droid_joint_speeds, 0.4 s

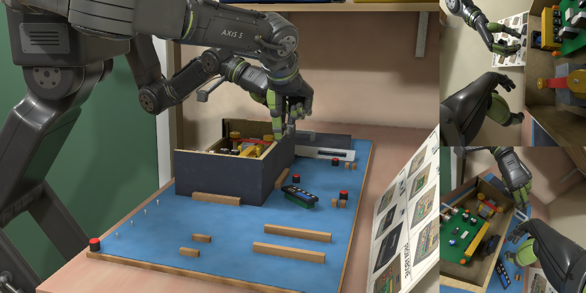R joints 82 46 -95 91 107 -48 -40, 502 -139 136, 0 0 -100, 26 96 0, 24, tips 15 28 124, 24 66 126, 7 66 125, -10 40 66, -21 39 60. L joints 12 12 -32 117 3 -53 -33, 509 41 137, 73 14 -67, -42 86 -28, 60, tips 15 -9 124, 23 -85 125, 6 -84 125, -10 -40 66, -21 -39 60. Torso joints 445. Base. Camera 532 -1081 390, -16 94 -29, 99 16 -1

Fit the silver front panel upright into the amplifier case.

[0.00, 0.00, 0.00, 0.01, 0.00, 0.00, 0.00, 0.75, 0.000, 0.000, 0.000, 0.000, 0.000, 0.000, 0.000, 0.000, 0.000, 0.000, 0.000, 0.000, 0.000, 0.000, 0.000, 0.55, 0.04, -0.33, -0.41, 0.02, -0.69, 0.36, 0.37, 0.000, 0.000, 0.000, 0.000, 0.000, 0.000, 0.000, 0.000, 0.000, 0.000, 0.000, 0.000, 0.000, 0.000, 0.000, 0.001, 0.000, 0.000, 0.000]
